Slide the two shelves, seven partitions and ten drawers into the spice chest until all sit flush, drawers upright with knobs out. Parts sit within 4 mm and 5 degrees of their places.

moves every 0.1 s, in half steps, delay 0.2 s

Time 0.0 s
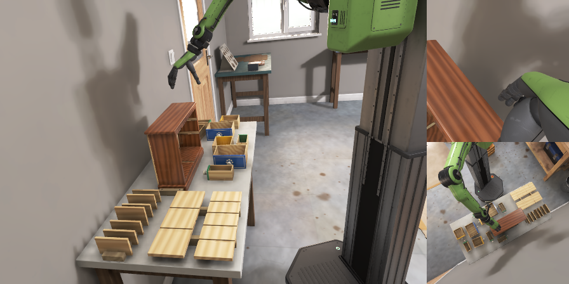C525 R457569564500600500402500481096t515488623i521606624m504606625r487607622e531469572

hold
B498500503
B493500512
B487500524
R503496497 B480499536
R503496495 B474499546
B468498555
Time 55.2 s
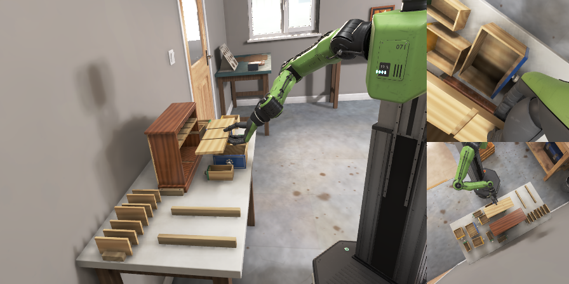C525 R496619529402506521507600502005t515534624i520555625m505553625r488556621e577571573

R465532510498498501500
R465522508500498503500
R473512504
R486504501
hold
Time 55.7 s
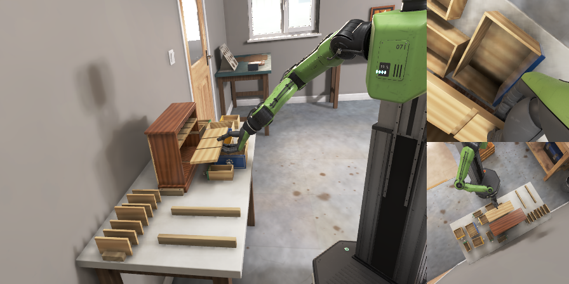C525 R488630532402508518508600500005t515534624i520555625m505553625r488556621e580579569

hold
hold
hold
R498496501
R501494504
R501492504500500503500
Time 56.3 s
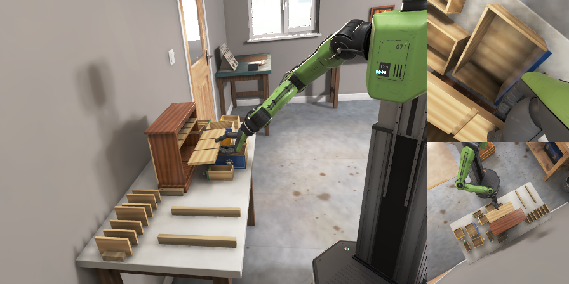C525 R486631532402507517507600500005t515534624i520555625m505553625r488556621e580581568

hold
hold
hold
R494498499
R488498497500500503500
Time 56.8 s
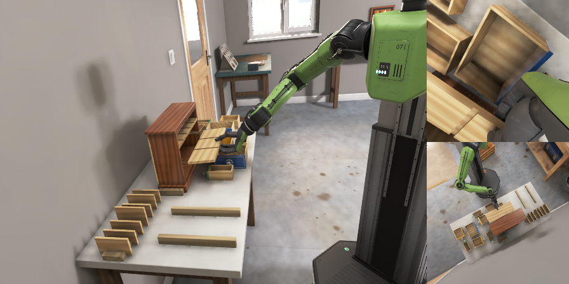C525 R486630533402507517507600500005t515534624i520555625m505553625r488556621e579579569

R486498496
R486498496500500503500
R486498496
R488496494500500503500
R492496496
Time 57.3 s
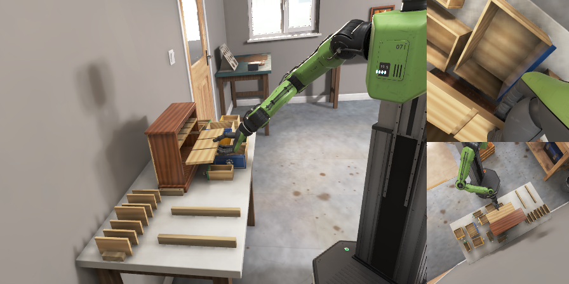C525 R484630532402506517506600500005t515534624i520555625m505553625r488556621e579581567

hold
hold
hold
R497498500
R493500501
R490500500
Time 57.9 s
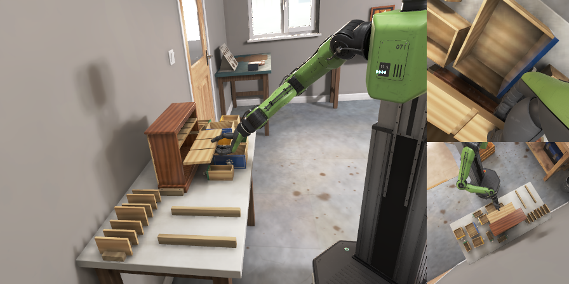C525 R482630532402505517505600500005t515534624i520555625m505553625r488556621e579583566

R488498502500500503500
R487498503
R488498502
R488498502
R488500502501500502500
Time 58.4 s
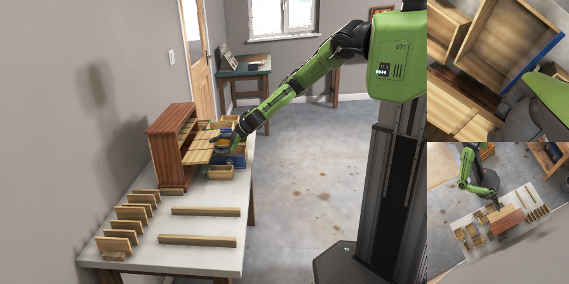C525 R479631532402504517504600500005t515534624i520555625m505553625r488556621e578585564

R488502502
R490502500
R490502503500500503500
R490500503
hold
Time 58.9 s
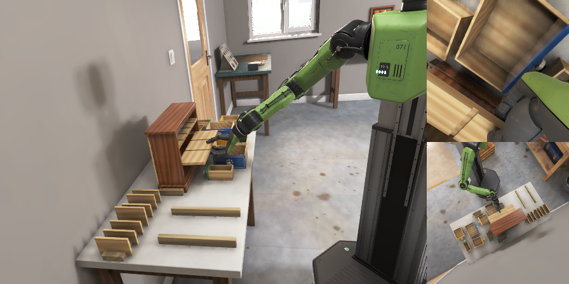C525 R477632532402504518504600500005t515534624i520555625m505553625r488556621e578587562

Rt504526489
hold
hold
R486500501
R471502503500500503500
R464502503499500506500
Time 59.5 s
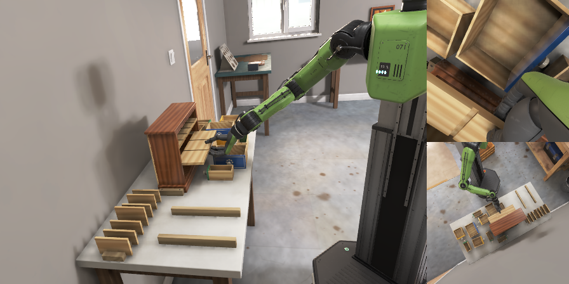C525 R475632533402503517503600500005t516534624i520555625m505553625r488556621e577587562

R464500506
R464498506501500504500
R465498505501500504500
R465500505501500504500
R464500506501500504500
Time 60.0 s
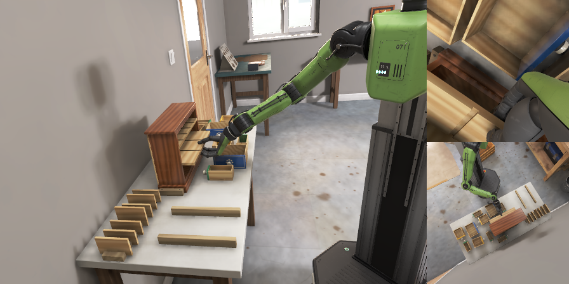C525 R466632534402500518500600501005t516534624i520555625m505553625r488556621e574590556

R468498505
R477498503500500503500
R488498502
hold
hold
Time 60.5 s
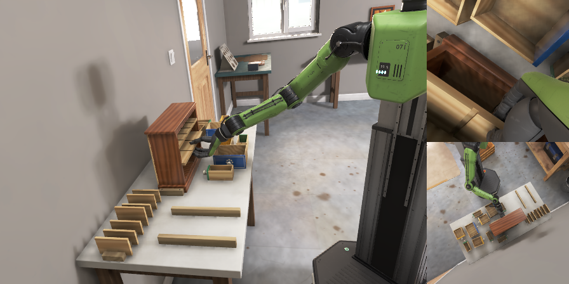C525 R457632536402497518497600501005t516534624i520555625m505553625r488556621e569593551

hold
R494498502500498503500
R490498503
R488496504500498503500
R490496503500498503500
R490498503
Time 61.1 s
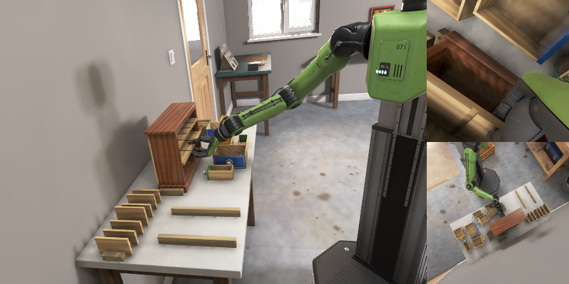C525 R456632536402496517496600501005t516534624i520555625m505553625r488556621e569593550

R488498502
R490496500500500503500
R493496501
hold
R500500500
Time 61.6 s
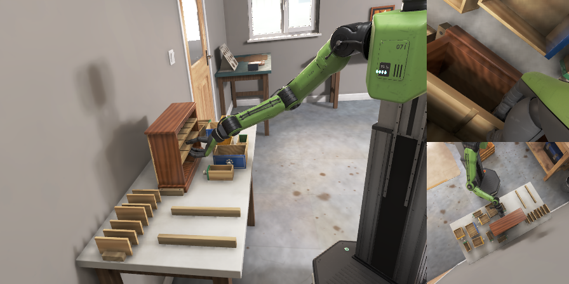C525 R453632537401494516495600501005t516534624i520555625m505553624r488556621e567593549

R500498500500500500500
hold
hold
hold
hold
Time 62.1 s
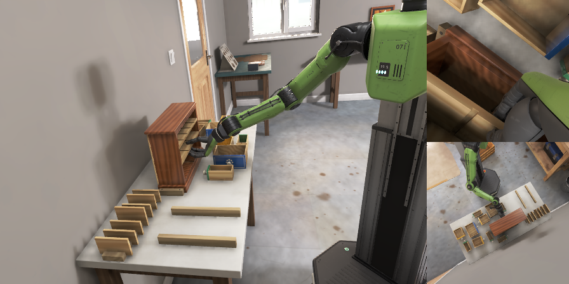C525 R453632537401495516495600501005t516534624i520555625m505553624r488556621e567593549

R498498501t504523491i500485494m500494497
Rt501510497i500494498m500497499r500499500
Rt500499500i500501500m500501500r500501500
Rt500498500i500502500m500502500r500502500
Rt500497500i500503500m500503500r500504500
Rt500497500i500504500m500504500r500504500
Rt500495500i500508500m500509500r500507500
Rt500497500i501507500m500511500r500506500
Rt500499500i501504500m500508500
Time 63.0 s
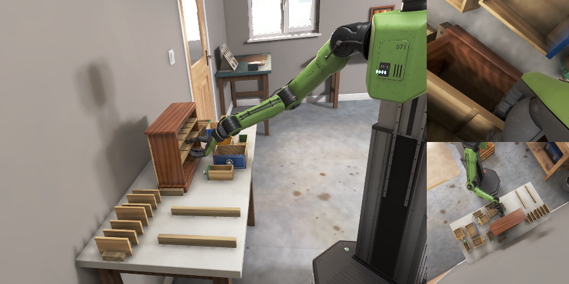C525 R453632537401494516494600501012t515530624i520559625m505557625r488560621e567593549

Rm500503500
Rm499499500
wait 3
R502500499
R515500496
R531498493500500497500
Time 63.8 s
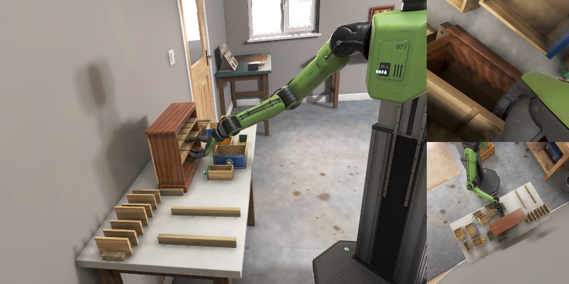C525 R453632537401494516494600501022t515528624i521565625m504565625r488565621e567593549

R542498495499500496500
R546498494497498497500
R541500493497498497500
R529500495
R517500496500500497500
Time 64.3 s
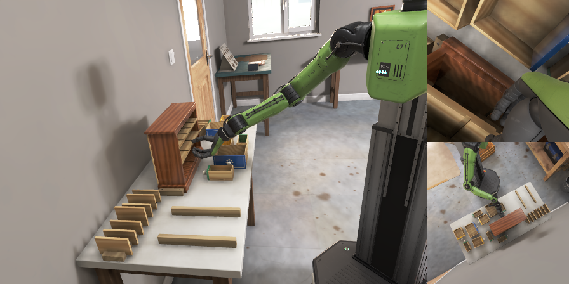C525 R462632535401497515497600500022t515528624i521565625m504565625r488565621e572591555

hold
hold
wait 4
R500502500
hold
hold
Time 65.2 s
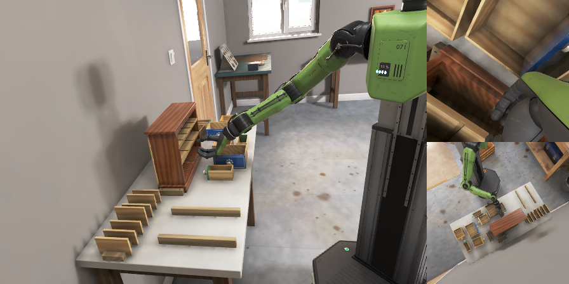C525 R466632535401498515498600500022t515528624i521565625m504565625r488565621e574590557

hold
R504478502498510501500t500499500i500502500m500502500r500502500
R511454504497520500500
R519432508495530504500
R530418512494536505500
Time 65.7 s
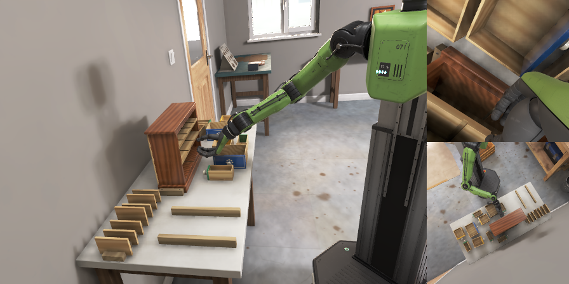C525 R466629535402499520498600499023t515528624i521566625m504566625r488566621e574589558

R541406516492542509500
R549402520491546515500
R553400524491546520500
R556404525492544525500
R557406526491542530500
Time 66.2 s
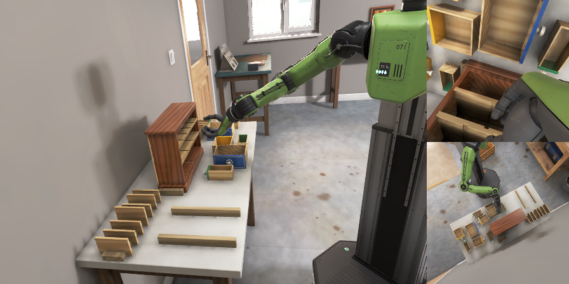C525 R477606540416494553489599494025t515527624i521567625m504567625r488567621e569580563

R554410526489538534500
R544418523489534540500
R533428519487528541500
R521440514487520541500
R509452508489512537500
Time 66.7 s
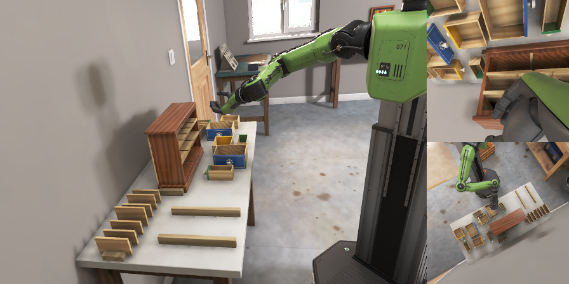C525 R492583547443479579457590493025t515527624i521567625m504567625r488567621e563562569

R498464504489506532500
R494474502490504526500
R492482499492502519500
R492488499493500513500
R496494498
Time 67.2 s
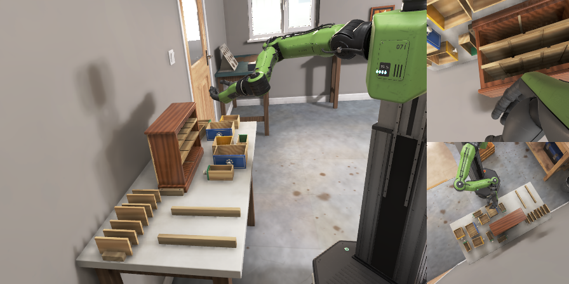C525 R493572549457473586432572489025t515527624i521567625m504567625r488567621e557545571

R499498498500498503500
hold
R500500500500500500500
hold
hold
